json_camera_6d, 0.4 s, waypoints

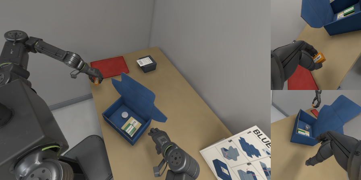R 87 243 556, -6 53 84, -36 -80 48, 74, tips 13 -4 104, 18 83 106, 4 83 105, -11 83 102, -23 82 89. L -254 -55 806, -3 58 82, -100 4 -6, 23, tips 12 -19 104, 18 -54 105, 3 -55 105, -11 -55 102, -23 -51 92. Base. Camera 1571, 2 -58 -81
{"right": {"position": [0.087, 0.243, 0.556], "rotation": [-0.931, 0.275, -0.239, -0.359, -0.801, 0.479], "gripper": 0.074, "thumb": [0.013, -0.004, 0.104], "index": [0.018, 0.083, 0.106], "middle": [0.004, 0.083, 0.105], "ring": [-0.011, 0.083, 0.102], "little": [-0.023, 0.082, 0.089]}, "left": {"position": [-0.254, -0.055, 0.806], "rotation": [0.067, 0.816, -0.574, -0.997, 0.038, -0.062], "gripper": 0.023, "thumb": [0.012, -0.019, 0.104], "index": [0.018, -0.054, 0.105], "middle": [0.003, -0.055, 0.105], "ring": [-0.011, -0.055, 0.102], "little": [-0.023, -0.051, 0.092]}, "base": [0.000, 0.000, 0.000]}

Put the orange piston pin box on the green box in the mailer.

{"right": {"position": [0.087, 0.243, 0.556], "rotation": [-0.932, 0.275, -0.238, -0.359, -0.801, 0.478], "gripper": 0.074, "thumb": [0.013, -0.004, 0.104], "index": [0.018, 0.083, 0.106], "middle": [0.004, 0.083, 0.105], "ring": [-0.011, 0.082, 0.102], "little": [-0.024, 0.083, 0.088]}, "left": {"position": [-0.189, 0.045, 0.728], "rotation": [-0.440, 0.723, -0.533, -0.897, -0.371, 0.238], "gripper": 0.008, "thumb": [0.011, -0.035, 0.100], "index": [0.018, -0.047, 0.103], "middle": [0.003, -0.049, 0.103], "ring": [-0.010, -0.053, 0.102], "little": [-0.023, -0.051, 0.092]}, "base": [0.000, 0.000, 0.000]}
